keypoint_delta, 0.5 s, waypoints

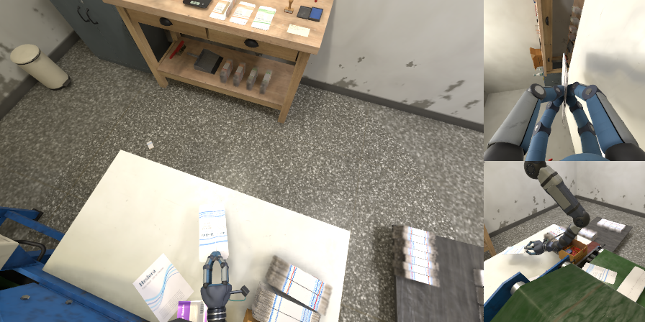R -93 755 -76, -9 28 96, -68 68 -26, 0, tips 0 -7 145, 9 1 146, 1 8 145, -8 -1 145. Base. Camera 1636, 0 93 36, 100 0 0

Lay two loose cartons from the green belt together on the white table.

R499541507502541488503540483t500508495i491497495m500491495r510500494 B500500500
